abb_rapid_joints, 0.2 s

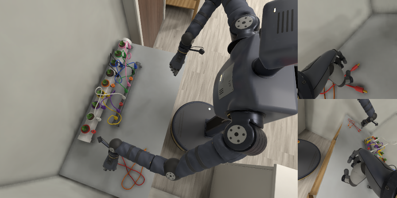R joints 61 78 -103 132 66 -29 -15, 309 -204 141, 0 0 -100, 35 94 0, 11, tips 18 28 106, 18 66 108, 6 43 74, -10 40 66, -21 39 60. L joints 40 30 -42 57 9 -78 91, 617 421 46, 0 0 -100, -33 -95 0, 13, tips 17 -27 105, 17 -67 106, 6 -43 74, -9 -40 66, -21 -40 59. Torso joints 781. Base. Camera 346 337 1106, 11 -31 -94, -98 -19 -5
T_ROB_R: MoveAbsJ [61.4,78.3,-102.9,131.9,66.1,-28.8,-15.0], vmax, fine, tool0;
T_ROB_R: g_MoveTo 11.5;
T_ROB_R: Set_thumb [17.5,28.0,106.1];
T_ROB_R: Set_index [17.6,65.6,107.9];
T_ROB_R: Set_middle [6.2,43.4,73.9];
T_ROB_R: Set_ring [-10.0,40.4,66.0];
T_ROB_R: Set_little [-21.4,39.0,59.7];
T_ROB_L: MoveAbsJ [40.0,30.0,-41.6,57.2,8.7,-78.1,90.8], vmax, fine, tool0;
T_ROB_L: g_MoveTo 12.9;
T_ROB_L: Set_thumb [16.9,-27.3,105.4];
T_ROB_L: Set_index [17.4,-66.9,106.5];
T_ROB_L: Set_middle [6.1,-43.4,73.8];
T_ROB_L: Set_ring [-9.5,-40.4,65.8];
T_ROB_L: Set_little [-21.4,-39.5,59.1];
Set_torso [781.0];
Set_base [0.0,0.0,0.0];

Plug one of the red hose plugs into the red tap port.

T_ROB_R: MoveAbsJ [61.4,78.3,-102.9,131.9,66.0,-28.8,-14.9], vmax, fine, tool0;
T_ROB_R: g_MoveTo 11.4;
T_ROB_R: Set_thumb [17.5,27.8,106.1];
T_ROB_R: Set_index [17.7,66.0,107.2];
T_ROB_R: Set_middle [6.1,43.4,73.8];
T_ROB_R: Set_ring [-10.1,40.5,65.7];
T_ROB_R: Set_little [-20.8,39.1,59.0];
T_ROB_L: MoveAbsJ [42.6,25.6,-40.8,47.9,6.5,-78.3,96.1], vmax, fine, tool0;
T_ROB_L: g_MoveTo 6.1;
T_ROB_L: Set_thumb [17.9,-34.2,103.4];
T_ROB_L: Set_index [18.4,-59.9,104.5];
T_ROB_L: Set_middle [6.1,-43.4,71.8];
T_ROB_L: Set_ring [-9.5,-40.4,63.8];
T_ROB_L: Set_little [-21.4,-39.5,58.1];
